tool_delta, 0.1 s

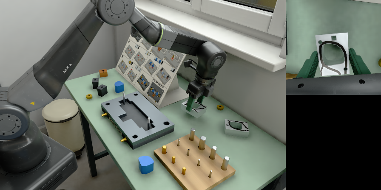R 205 556 761, -12 99 13, 74 0 68, 58. Camera 611, 0 56 83, 100 0 0

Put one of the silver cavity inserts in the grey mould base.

R534471481500500504490
